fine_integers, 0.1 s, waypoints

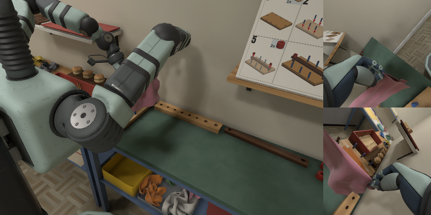R 592 -14 246, 0 0 -100, 0 100 0, 0, tips 13 33 105, 18 42 106, 4 40 106, -11 39 102. L 385 -24 245, -1 0 -100, 0 100 0, 0, tips 14 -35 102, 23 -42 104, 4 -39 105, -11 -38 102. Base. Camera -161 -537 694, 69 44 -58, 55 -84 2
59196,-1396,24595,55,31377,41,0,1283,3318,10548,1777,4224,10552,380,4022,10627,-1056,3858,10239,38499,-2354,24533,6,-31338,22,0,1410,-3491,10203,2292,-4158,10434,370,-3880,10542,-1097,-3819,10225,0,0,0

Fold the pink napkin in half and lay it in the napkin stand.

59177,-1747,24588,187,31371,55,0,1573,6260,9075,1585,2529,9785,416,3107,10117,-1056,3851,10239,38450,-2703,24526,12,-31333,4,0,1569,-5215,9367,1663,-3325,9936,427,-3066,10062,-1095,-3872,10222,168,2021,-3
